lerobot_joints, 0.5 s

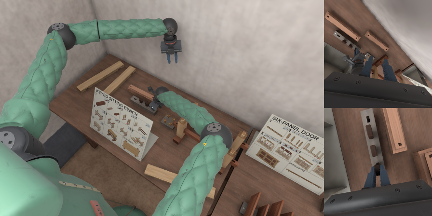R joints 79 -8 -118 67 -78 43 149, 717 356 70, -7 34 -94, 98 19 0, 12. L joints 90 50 -95 84 97 -79 75, 891 359 362, 2 -16 -99, 67 -73 13, 29. Torso joints 871. Base. Camera 234 -222 1193, 38 40 -83, 71 -70 -1
{"right_j1.pos": 79.5, "right_j2.pos": -7.8, "right_j3.pos": -118.2, "right_j4.pos": 66.6, "right_j5.pos": -77.8, "right_j6.pos": 43.3, "right_j7.pos": 148.5, "right_grip.pos": 11, "left_j1.pos": 90.0, "left_j2.pos": 50.1, "left_j3.pos": -95.2, "left_j4.pos": 83.7, "left_j5.pos": 97.5, "left_j6.pos": -78.6, "left_j7.pos": 74.9, "left_grip.pos": 26, "t1.pos": 871.4, "forward.pos": 0.0, "left.pos": 0.0, "turn_left.pos": 0.0}

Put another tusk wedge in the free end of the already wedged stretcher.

{"right_j1.pos": 81.1, "right_j2.pos": -7.3, "right_j3.pos": -117.7, "right_j4.pos": 68.3, "right_j5.pos": -77.6, "right_j6.pos": 43.9, "right_j7.pos": 149.5, "right_grip.pos": 0, "left_j1.pos": 90.0, "left_j2.pos": 50.1, "left_j3.pos": -95.2, "left_j4.pos": 83.8, "left_j5.pos": 97.5, "left_j6.pos": -78.6, "left_j7.pos": 74.9, "left_grip.pos": 26, "t1.pos": 871.5, "forward.pos": 0.0, "left.pos": 0.0, "turn_left.pos": 0.0}
